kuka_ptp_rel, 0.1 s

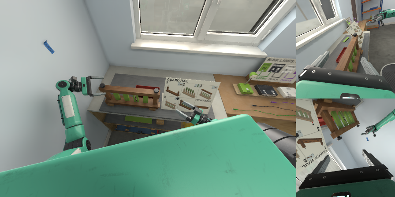R joints -37 9 24 123 -73 52 -68, 371 -294 1060, 79 61 -4, -57 76 32, 107. L joints 25 10 9 82 82 -99 81, 629 189 1104, 10 -96 -27, -91 3 -42, 105. Torso joints 847. Base. Camera 122 -16 1625, 53 -12 -84, -22 -97 0

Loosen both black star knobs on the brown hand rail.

R: PTP_REL {A1 2.10, A2 -0.76, A3 -1.36, A4 -2.83, A5 5.44, A6 1.25, A7 4.61}
R: GRIP(101.8)
L: PTP_REL {A1 1.38, A2 1.26, A3 -2.04, A4 -1.00, A5 -1.02, A6 -0.28, A7 -9.44}
L: GRIP(96.7)
